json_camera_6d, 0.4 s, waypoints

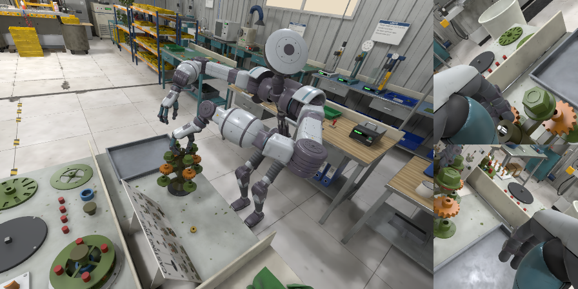R -288 -156 1231, -12 81 57, -57 41 -71, 50, tips 21 23 153, 34 93 154, 9 93 154. L -173 27 1006, -13 81 57, 93 -10 35, 27, tips 21 -34 153, 33 -82 154, 9 -80 154. Base. Camera 1643, 12 -81 -57
{"right": {"position": [-0.288, -0.156, 1.231], "rotation": [0.815, 0.409, -0.411, -0.566, 0.411, -0.714], "gripper": 0.050, "thumb": [0.021, 0.023, 0.153], "index": [0.034, 0.093, 0.154], "middle": [0.009, 0.093, 0.154]}, "left": {"position": [-0.173, 0.027, 1.006], "rotation": [-0.335, -0.579, 0.743, 0.933, -0.095, 0.346], "gripper": 0.027, "thumb": [0.021, -0.034, 0.153], "index": [0.033, -0.082, 0.154], "middle": [0.009, -0.080, 0.154]}, "base": [0.000, 0.000, 0.000]}

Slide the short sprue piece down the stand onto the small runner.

{"right": {"position": [-0.288, -0.156, 1.230], "rotation": [0.819, 0.403, -0.407, -0.560, 0.409, -0.720], "gripper": 0.051, "thumb": [0.022, 0.022, 0.153], "index": [0.034, 0.093, 0.154], "middle": [0.009, 0.093, 0.154]}, "left": {"position": [-0.160, 0.009, 0.970], "rotation": [-0.336, -0.577, 0.744, 0.935, -0.105, 0.340], "gripper": 0.047, "thumb": [0.022, -0.022, 0.153], "index": [0.033, -0.095, 0.155], "middle": [0.009, -0.095, 0.155]}, "base": [0.000, 0.000, 0.000]}
